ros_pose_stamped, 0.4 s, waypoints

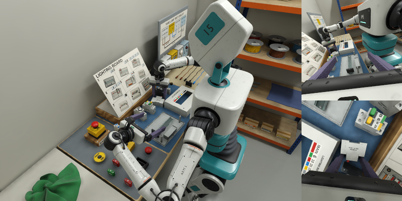R 475 -141 25, 0 0 -100, 96 27 0, 66. L 290 237 217, -11 -93 -35, -99 13 -5, 128. Base. Camera -84 799 926, 43 -63 -65, -84 -55 -2
right_pose: {position: {x: 0.4752, y: -0.1413, z: 0.0252}, orientation: {x: -0.603, y: -0.798, z: 0.001, w: 0.002}}
right_gripper: {position: 0.0662}
left_pose: {position: {x: 0.2895, y: 0.2375, z: 0.2172}, orientation: {x: 0.529, y: -0.628, z: 0.391, w: 0.415}}
left_gripper: {position: 0.1280}
base: {forward: 0.0000, left: 0.0000, turn_left: 0.000}

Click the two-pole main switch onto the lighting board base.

right_pose: {position: {x: 0.4750, y: -0.1413, z: 0.0240}, orientation: {x: -0.603, y: -0.798, z: 0.001, w: 0.001}}
right_gripper: {position: 0.0262}
